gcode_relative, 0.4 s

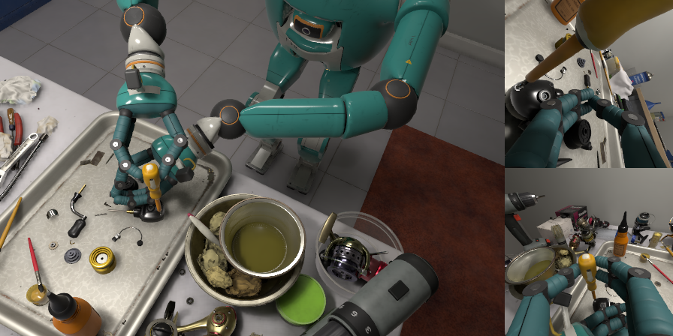R 786 -24 896, 74 54 -41, 56 -83 -8, 16, tips 0 -18 145, 12 15 145, -12 16 146. L 796 -96 782, 81 -46 -35, 1 -60 80, 0, tips 0 7 145, 12 -1 145, -12 -1 146. Camera 1026 223 1375, -55 -20 -81, -46 88 9

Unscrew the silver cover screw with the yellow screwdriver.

T1 G91 G1 X0.0 Y0.2 Z2.1 A0.3 B-0.2 C17.0 S1.7
T2 G91 G1 X0.0 Y-0.1 Z0.0
